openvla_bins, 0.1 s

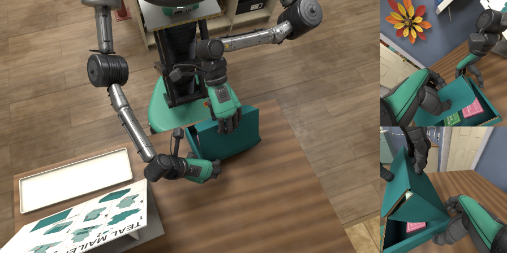R 47 110 748, 15 -10 98, 94 33 -11, 73, tips 15 3 125, 21 91 125, 4 91 126, -13 91 122, -27 92 108. L 84 -8 665, 5 50 86, -39 -78 48, 33, tips 15 -22 124, 21 -70 125, 4 -70 125, -12 -69 122, -27 -68 109. Base. Camera 1598, 1 -37 -93

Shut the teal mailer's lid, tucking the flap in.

128 128 128 128 128 128 191 128 128 128 128 128 128 128 128 128 128 128 128 128 128 128 126 126 132 117 132 126 49 128 128 128 128 128 128 128 128 128 128 128 128 128 128 128 128 128 128
